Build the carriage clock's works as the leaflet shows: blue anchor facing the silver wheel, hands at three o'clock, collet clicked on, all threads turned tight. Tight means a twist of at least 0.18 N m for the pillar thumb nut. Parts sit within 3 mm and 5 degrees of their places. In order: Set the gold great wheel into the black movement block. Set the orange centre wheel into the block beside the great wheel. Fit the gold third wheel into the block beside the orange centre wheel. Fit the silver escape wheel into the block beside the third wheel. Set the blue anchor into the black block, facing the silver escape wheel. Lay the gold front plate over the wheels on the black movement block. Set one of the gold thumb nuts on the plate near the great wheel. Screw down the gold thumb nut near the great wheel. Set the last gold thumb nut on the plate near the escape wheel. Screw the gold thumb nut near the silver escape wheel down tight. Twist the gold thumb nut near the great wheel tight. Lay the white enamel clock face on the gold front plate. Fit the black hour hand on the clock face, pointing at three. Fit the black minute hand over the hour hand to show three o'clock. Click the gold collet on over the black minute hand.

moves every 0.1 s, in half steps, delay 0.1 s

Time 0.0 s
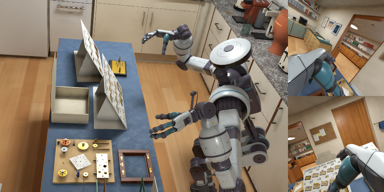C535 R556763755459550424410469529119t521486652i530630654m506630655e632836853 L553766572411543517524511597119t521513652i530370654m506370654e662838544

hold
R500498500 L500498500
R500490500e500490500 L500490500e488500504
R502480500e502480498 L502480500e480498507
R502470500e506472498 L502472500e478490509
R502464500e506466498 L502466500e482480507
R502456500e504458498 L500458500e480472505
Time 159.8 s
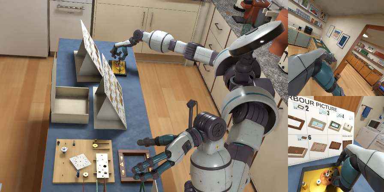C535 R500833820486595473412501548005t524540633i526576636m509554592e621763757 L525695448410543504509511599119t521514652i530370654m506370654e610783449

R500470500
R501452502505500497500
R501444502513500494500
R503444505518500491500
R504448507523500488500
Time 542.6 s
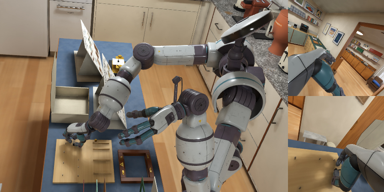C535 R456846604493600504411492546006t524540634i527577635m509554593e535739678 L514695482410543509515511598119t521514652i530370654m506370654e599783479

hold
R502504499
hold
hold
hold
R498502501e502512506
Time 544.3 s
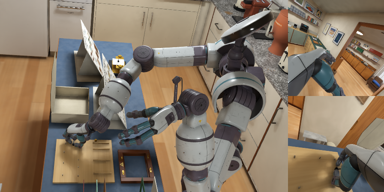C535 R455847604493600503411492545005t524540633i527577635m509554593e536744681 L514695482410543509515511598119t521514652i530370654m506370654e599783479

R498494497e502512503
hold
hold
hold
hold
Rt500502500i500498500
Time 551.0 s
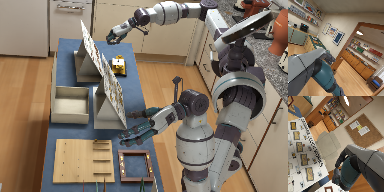C535 R489764748461591515425477438000t525544634i527570636m509555583e635707795 L514696482410543509515511598119t521514652i530370654m506370654e599784479

R517566592498480484500
R517574589497480482500
R517574586494480482500
R516574584494480482500e467510495
R515574586496480484500e453508492
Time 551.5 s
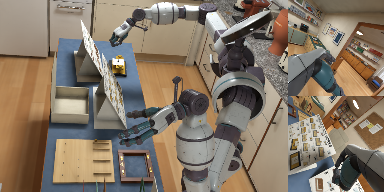C535 R494781772471596507435486425000t525544634i527570636m509555583e635713795 L514695482410543509515511598119t521514652i530370654m506370654e599783479

R515572586497482482500
R516576584496482481500
R516574584497482482500
R516576587497480482500
R515576586497480482500
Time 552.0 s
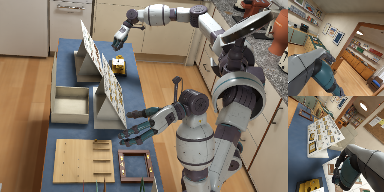C535 R499800794485599498448490415000t525544634i527570636m509555583e620718792 L514695482410543509515511598119t521514652i530370654m506370654e599783479

R512576575497484482500
R510576562499488486500e405572457
R507568537500492490500e434570463
R505558514e465554476
R501530502e489526491
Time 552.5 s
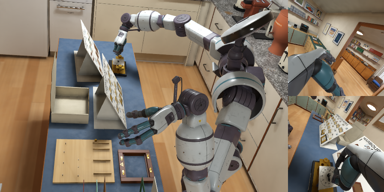C535 R502820811497600492459492409000t525544634i527570636m509555583e597736782 L514696482410543509515511598119t521514652i530370654m506370654e599783479

R502508499e498506497
R502502499
hold
hold
R500504500
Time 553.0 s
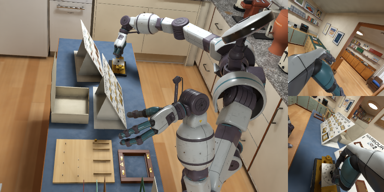C535 R502823811498600493459493409000t525544634i527570636m509555583e596737781 L514695482410543509515511598119t521514652i530370654m506370654e599783479

R503502500
R506504498e512508506
R506504498e512510506
R506506498
R503504498
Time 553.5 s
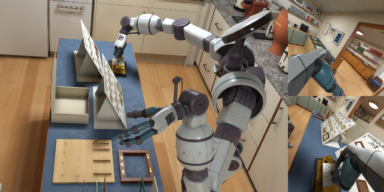C535 R503824811498600494459494409000t525544634i527570636m509555583e599738782 L514695482410543509515511598119t521514652i530370654m506370654e599783479

hold
hold
hold
hold
R500502500
R497504500
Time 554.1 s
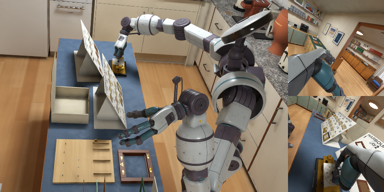C535 R504824811498600494459493409000t525544634i527570636m509555583e599738782 L514695482410543509515511598119t521514652i530370654m506370654e599783479

R497504500
R497504500
hold
R498502497
R499502498
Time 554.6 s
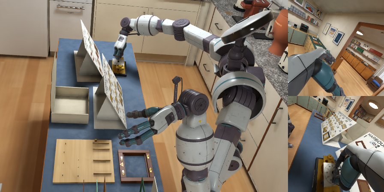C535 R503825810498600494459493409000t525544634i527570636m509555583e598739782 L514695482410543509515511598119t521514652i530370654m506370654e599783479

R499504498
R500504500
R500504500
R500504500
R500504500
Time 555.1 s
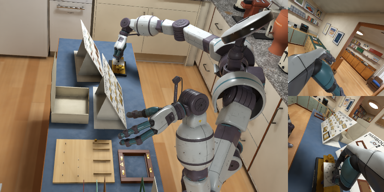C535 R503826810498600494459493409000t525544634i527570636m509555583e598740782 L514695482410543509515511598119t521514652i530370654m506370654e599783479

hold
hold
hold
R500502500
R498504501
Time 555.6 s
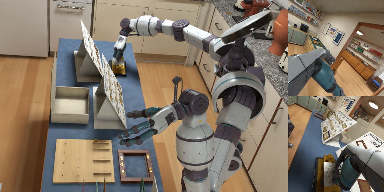C535 R503827810498600494459493409000t524544634i527570636m509555583e598740781 L514695482410543509515511598119t521514652i530370654m506370654e599783479

hold
R500504500
R500504500
R500506500e500512497
Re502512499
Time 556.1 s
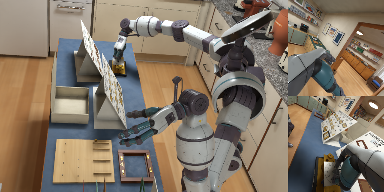C535 R503828810498600494459493409000t525544634i527570636m509555583e597741781 L514695482410543509515511598119t521514652i530370654m506370654e599783479

hold
hold
R501500502
hold
R500502500 L500500500
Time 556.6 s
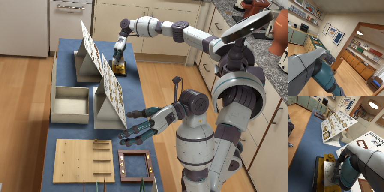C535 R503828811498600494459493409000t525544634i527571636m509555583e597742781 L514695482410543509515511598119t521514652i530370654m506370654e599783479

R500504500
R500506500
R500506500
R500506500
R500506500
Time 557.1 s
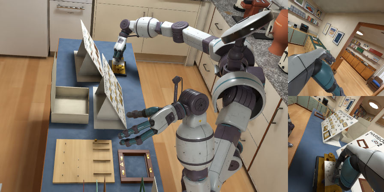C535 R503829811498600494459493409000t525544634i527571636m509555583e597743780 L514695482410543509515511598119t521514652i530370654m506370654e599783479

hold
hold
Rt500503499i500497498m500500499
Rt500501500i500499500
Rt500499500i500501500m500500501
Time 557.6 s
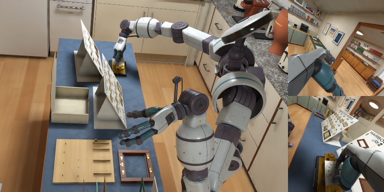C535 R503830810498600494459493409000t524544634i527571636m509555582e596743780 L514695482410543509515511598119t521514652i530370654m506370654e599783479

Rm500500501
Rt500498500i500501500
Rt500498500i500502500
Rt500496500i499505500m500500504
Ri499505500m500500506
Rm500500507
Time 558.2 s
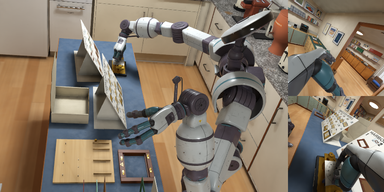C535 R503830811498600494459493409004t524540634i527575636m509554585e596743780 L514695482410543509515511598119t521514652i530370654m506370654e599783479

Rm499500505
Rm499500504
hold
R500496500
R500478500i500500499
R498458501
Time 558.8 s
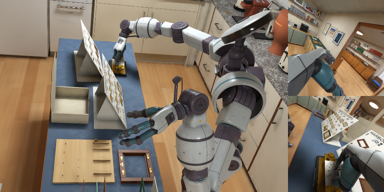C535 R503830810498600494459493409007t524539634i526577636m508554592e597743780 L514695482410543509515511598119t521514652i530370654m506370654e599783479

R486438508
R472432513
R467440512
R471458511
R480478507
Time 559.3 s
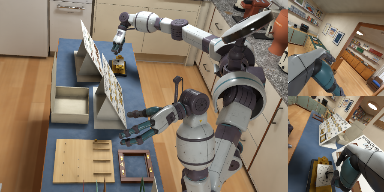C535 R498815813498600494459493409007t524539634i526577635m508554593e593738779 L514695482410543509515511598119t521514652i530370654m506370654e599783479

hold
hold
hold
R500472497
R499448488501502502500e542462534
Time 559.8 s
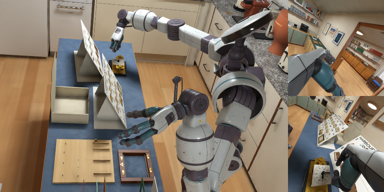C535 R496812814498600494459493409007t524539634i526577635m508554593e588738776 L514695482410543509515511598119t521514652i530370654m506370654e599783479

R498444470501506504500
R500462448500508507500
R499470437499510508500
R497466424500512510500
R494462406499516513500e596474537
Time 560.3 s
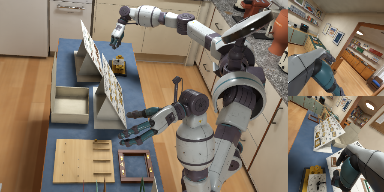C535 R495802805494600495454493411007t524539634i526577635m508554593e604730786 L514695482410543509515511598119t521514652i530370654m506370654e599783479

R495460393499516516500e589476532
R497456389499516516500e576480524
R495456390499518516500e569484517
R493458391499518516500e558486512
R493460391499516516500e541488510
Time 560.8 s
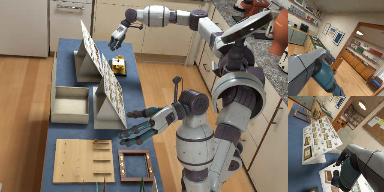C535 R494791779483599499443489419007t524539634i526577635m508554593e625724794 L514695482410543509515511598119t521514652i530370654m506370654e599783479

R493462391499516516500e535488507
R493462391499516516500
R492456390499516516500
R493460391499516516500
R493462391501516514500
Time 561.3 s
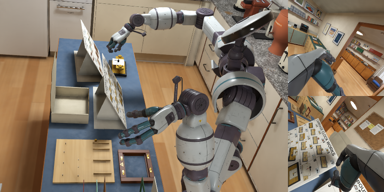C535 R491779748470595503432481429007t524539634i526577635m508554593e632720795 L514695482410543509515511598119t521514652i530370654m506370654e599783479

R493462391499516513500e486484498
R492462390499516513500
R491468388498518511500
R491476388497518507500
R488484388496516501500
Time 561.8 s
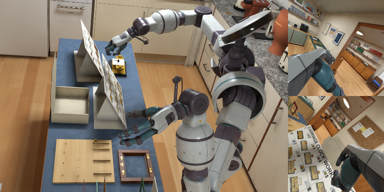C535 R490771723461592508425474439007t524539634i526577635m508554593e627718794 L514695482410543509515511598119t521514652i530370654m506370654e599783479

R488492388495516496500e415496475
R488498388493516493500e409494469
R487500386491514491500e405498465
R487504386493514490500e398502455
R488506388493514490500e399502449
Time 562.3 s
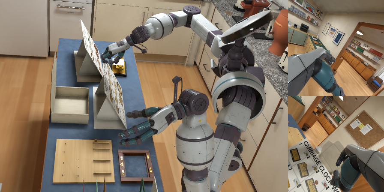C535 R487769694466594509416474452007t524539634i526577635m508554593e606718787 L514695482410543508515511598119t521514652i530370654m506370654e599783479

R488504388492514489500e400500444
R488508388492514489500e400502436
R488506388493514490500e401502431
R488504388493516490500e405500426
R488504388492516489500e408502421
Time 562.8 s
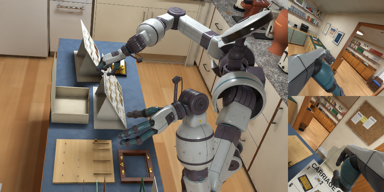C535 R485771662478597506408481467007t524539634i526577635m508554593e575718768 L514695482410543508515511598119t521514652i530370654m506370654e599783479

R488504388492514489500e412502415
R488510388493514490500e417504412
R489514389491514491500e423508410
R489532399491514491500e435520413
R490560414494512492500e448536424
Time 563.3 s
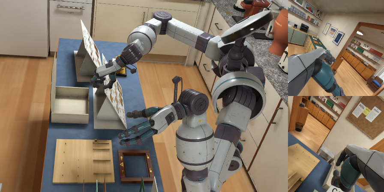C535 R483773635487599501403488480007t524539634i526577635m508554593e557719749 L514695482410543508514511598119t521514652i530370654m506370654e599783479

R492584441496508495500e467550445
R497602468e484558467
R500612490e498562487
R500616500498500501500e503566493
R500612503e506564495
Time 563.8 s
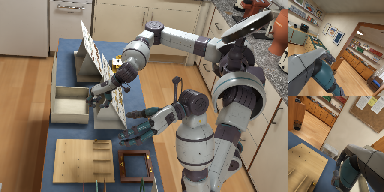C535 R482795621492600499401492486007t524539634i526577635m508554593e549731736 L514696482410543509515511598119t521514652i530370654m506370654e599783479

R501614502e507564493
R500612500e509562491
R500608500e509562489
R500590500e507552490
R501566502e507538493
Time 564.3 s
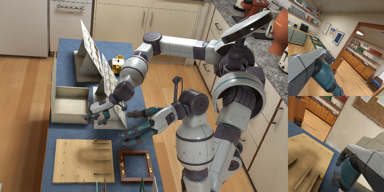C535 R482824621492600499401492487007t524539634i526577635m508554593e551747733 L514695482410543509515511598119t521514652i530370654m506370654e599783479

R501538502
hold
R500502500500500500500
hold
R500502500
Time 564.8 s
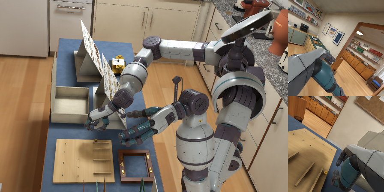C535 R482833621492600499401492486007t524539634i526577635m508554593e552753732 L514695482410543509515511598119t521514652i530370654m506370654e599783479

R503516488
R509536471500498500500
R509550469
R505546477500498500500e497524475
R502542489
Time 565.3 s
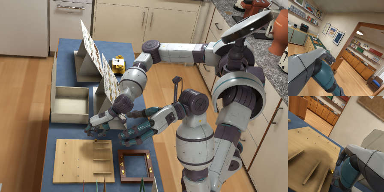C535 R483840616492600499401492485007t524539634i526577635m508554593e551757728 L514695482410543509515511598119t521514652i530370654m506370654e599783479

R500534497
R503524500
hold
hold
hold
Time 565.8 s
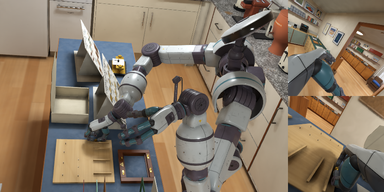C535 R484846616492600499401492485007t524539634i526577635m508554593e552761726 L514695482410543509515511598119t521514652i530370654m506370654e599783479

R499500498t500501500i500499500
Rt500505499i501496500
Ri501495500
Rt500504500i501495500
Rt500499500i500498500
Rt500500499i500499499m500500499
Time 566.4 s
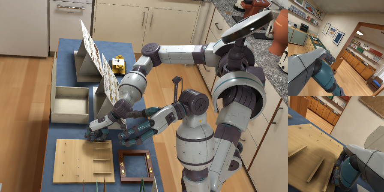C535 R483846615492600499401492485000t524543633i527573636m508554593e552761726 L514695482410543509515511598119t521514652i530370654m506370654e599783479

Rm501500496
Rt500502499i500498499
Ri500499500m500500498
Rt500501500m499500502
Rt500499500i500501500
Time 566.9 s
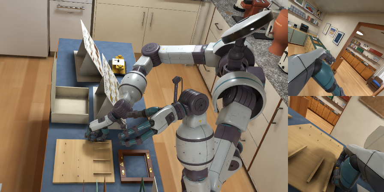C535 R483846615492600499401492485001t524542632i527572635m509554589e552761726 L514695482410543509515511598119t521514652i530370654m506370654e599783479

Rm500500502
Rt500498500i500502500m500500501
Rt500498500
Rt500497500i500503500
Rt500498500i499503500m500500501
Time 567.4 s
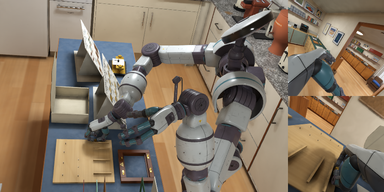C535 R483846615492600499401492485004t524540633i527574635m508554592e552761726 L514695482410543509515511598119t521514652i530370654m506370654e599783479

hold
Rt500500501
hold
R500498500
R499494498
hold
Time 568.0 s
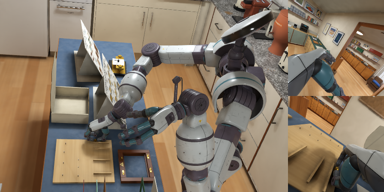C535 R483846615492600499401492485007t524539633i526577635m508554592e552761726 L514695482410543509515511598119t521514652i530370654m506370654e599783479

hold
hold
Rt500502500i500498500
Rt500506500i501495500
Rt500505500
Rt500504500i501495500
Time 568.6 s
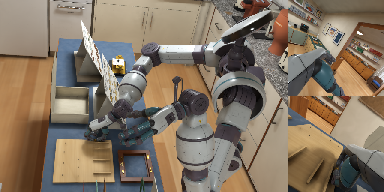C535 R483845615492600499401492485000t524543634i527573635m508554592e552761726 L514695482410543509515511598119t521514652i530370654m506370654e599783479

Rt500503500i500495500
Rt500499499i500499499
Rt500500498i500499498m500500498
Rm500500496
Rt500503499i500497499
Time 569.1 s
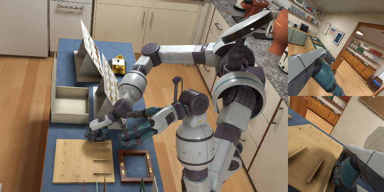C535 R483845615492600499401492485000t524543633i527572635m508554591e552761726 L514695482410543509515511598119t521514652i530370654m506370654e599783479

Ri500497500m500500496
hold
R500498500m500500497
R498494501
R498488501
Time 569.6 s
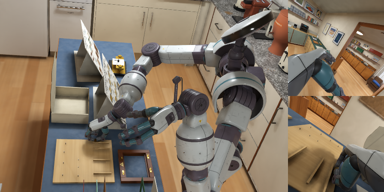C535 R483845615492600499401492485000t524543633i527572636m508554586e552761726 L514695482410543509515511598119t521514652i530370654m506370654e599783479

R500478500
R502470499e494478505
R500456500
R500446500
R500450500
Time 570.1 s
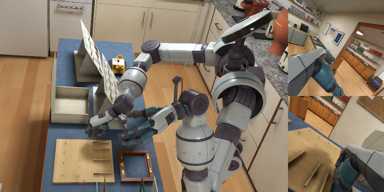C535 R483837615492600498401492485000t524543633i527572636m508554585e551757727 L514695482410543509515511598119t521514652i530370654m506370654e599783479

R500460500
R500478500
hold
hold
hold
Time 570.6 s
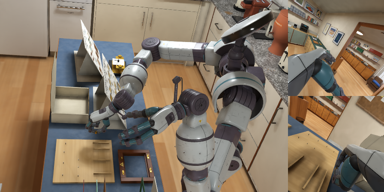C535 R483830615492600499401492485000t524543633i527572636m508554585e550753728 L514695482410543509515511598119t521514652i530370654m506370654e599783479

R500472500e494476502
R500440500e490460507
R499410498e490446510
R502400499e493444510
R500388500e491438509
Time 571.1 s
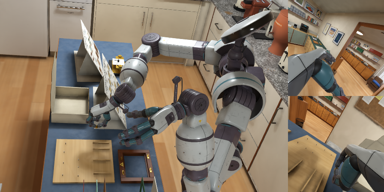C535 R483818615492600498401492485000t524543633i527572636m508554585e549746730 L514695482410543509515511598119t521514652i530370654m506370654e599783479

R500388500e493436507
R502392499i501497498e493440507
R499386506i501496498m500500499e497436510
R504394522501502502500t501503499m500500498e505442521
R507404544501508504500m500501497e517448537
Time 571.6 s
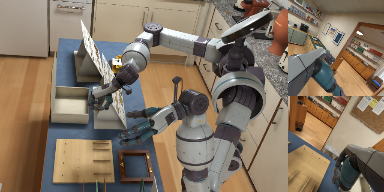C535 R483788616492600499401492485000t524543633i527571636m508554585e547730732 L514695482410543509515511598119t521514652i530370654m506370654e599783479

R510428572499512506500e532462555
R512452592499514508500m500501498e544476572
R514476606500516510500e554492579
R515492610500518510500e559502578
R513490611501518512500e565502577
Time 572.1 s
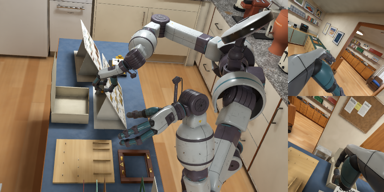C535 R486774638484599499401484497000t524543633i527571636m508556582e556722748 L514695482410543509515511598119t521514652i530370654m506370654e599784479

R515496610501518512500e567504575
R517496609501518512500e570504573
R517496609501518512500e572504569
R515494610499516513500e578504564
R515498610498516511500e580506560
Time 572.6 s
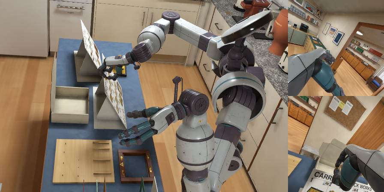C535 R489772666473596502405473513000t524543633i527571636m508556581e574723767 L514695482410543509515511598119t521514652i530370654m506370654e599783479

R515496610500518510500e580504556
R517494609501518512500t500502499i500497498m500499501e581504550
R515496610501518512500m500499502e584504548
R515498610500518510500m500499503e583504544
R514502608499518508500e582502539
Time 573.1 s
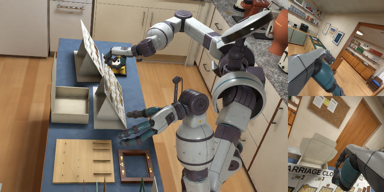C535 R492771698463593506412463529000t524543633i527571635m508555583e600725785 L514695482410543509515511598119t521514652i530370654m506370654e599783479

R514508608499518506500e579502534
R514514608500516503500e578502530
R513524607497516500500e572502525
R511528608496516495500e567500521
R512534605497516492500e559500517
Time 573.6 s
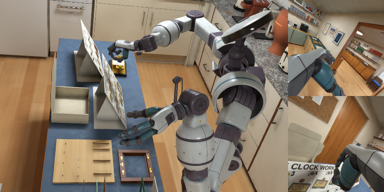C535 R495775724462592510417462541000t524543633i527571635m508554584e616725791 L514695482410543509515511598119t521514652i530370654m506370654e599783479

R510538603496516491500e552500514
R510536603496516491500e548498512
R509538605496514491500e544498510
R510536603496514491500
R510536603496514491500
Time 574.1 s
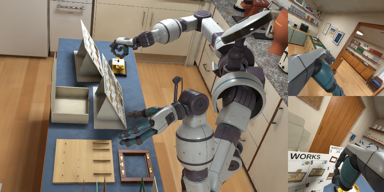C535 R498785751472595510420471553000t524543633i527571635m508554584e630725795 L514695482410543509515511598119t521514652i530370654m506370654e599783479

R510536603496516491500
R510538603495516489500
R510540603495514489500
R510538603496514491500
R510538603496514491500e511494502
